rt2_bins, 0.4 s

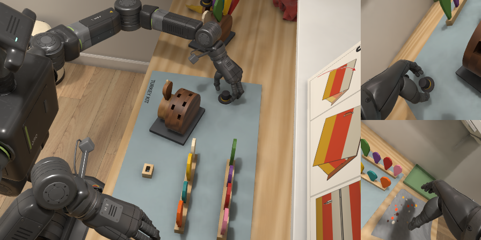R 465 -301 291, 0 0 -100, 100 0 0, 96, tips 15 -12 123, 21 106 124, 4 106 125, -13 107 122, -28 104 102. L 615 359 43, 0 0 -100, -87 50 0, 55, tips 15 -12 125, 23 -82 125, 6 -82 126, -10 -40 66, -21 -39 60. Base. Camera 634 -600 1073, -12 61 -78, 98 19 0

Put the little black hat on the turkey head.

0 128 128 128 128 128 128 0 128 128 128 128 128 128 128 128 128 128 128 128 128 128 128 128 128 121 128 128 130 109 128 128 128 128 128 128 128 128 128 128 128 128 128 128 128 128 128 128
